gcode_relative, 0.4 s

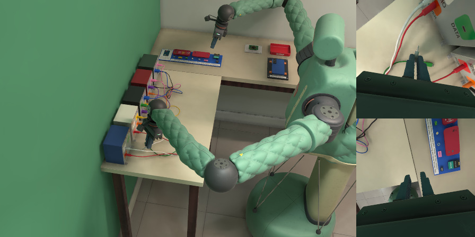R 589 -423 200, 26 0 -96, -2 -100 0, 23. L 818 260 48, 19 18 -97, 67 -74 0, 7. Base. Camera 493 1458 1366, 11 -72 -68, -99 -16 1

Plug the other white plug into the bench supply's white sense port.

T1 G91 G1 X0.3 Y0.1 Z-0.2
T2 G91 G1 X3.3 Y-41.4 Z32.3 A-0.3 B0.3 C-25.5 S0.0
